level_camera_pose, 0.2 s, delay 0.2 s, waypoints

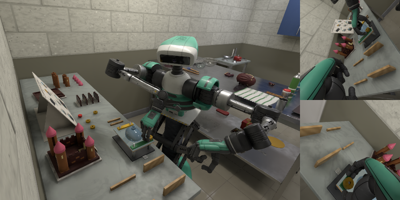R 41 569 714, -1 100 1, -60 0 -80, 36, tips 15 21 124, 24 73 126, 6 73 125, -10 41 63, -22 40 56. L 197 471 441, -35 91 -23, 80 16 -57, 16, tips 17 -26 107, 17 -69 108, 6 -44 74, -10 -40 66, -21 -39 60. Base. Camera 658, 3 45 89, 100 -7 0
R510642429499600501440500420036t500500500i500500500m500500500r500500500l500500500 L549618360465591477580516443016t500500500i500500500m500500500r500500500l500500500 B500500500

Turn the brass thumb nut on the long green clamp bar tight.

R510642429499600501519501402037i501501500r500500502l501500503 L549618360466591476580515443016t500501500m500500499l500500499
